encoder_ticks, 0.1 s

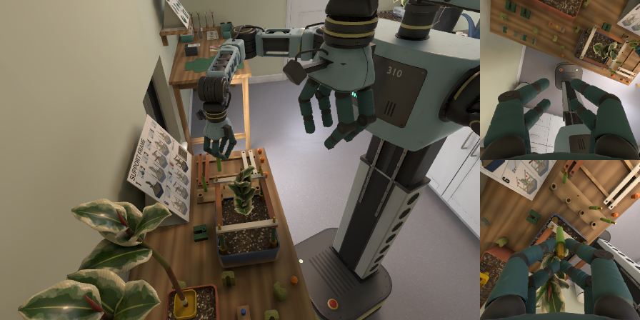R joints 89 54 -94 106 -93 85 32, 468 -222 316, 1 0 -100, -94 -34 -1, 9, tips 19 -12 130, 19 13 131, -19 5 128, -19 -6 128. L joints 142 37 -109 98 -48 99 -32, 404 138 594, 0 0 -100, 0 -100 0, 30, tips 19 23 131, 19 -23 131, -19 -23 131, -19 23 131. Torso joints 824. Base. Camera 676 389 834, -31 -69 -65, -89 45 -6
3057,2665,975,3252,994,3011,2413,9,19,-12,130,19,13,131,-19,5,128,-19,-6,128,3660,2466,808,3164,1497,3171,1680,30,19,23,131,19,-23,131,-19,-23,131,-19,23,131,824,0,0,2048

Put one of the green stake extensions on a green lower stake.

3055,2637,973,3220,996,3016,2409,0,19,4,123,19,-14,116,-19,-11,119,-19,11,119,3660,2466,808,3165,1497,3171,1680,30,19,23,130,19,-23,132,-19,-23,132,-19,23,131,824,0,0,2048
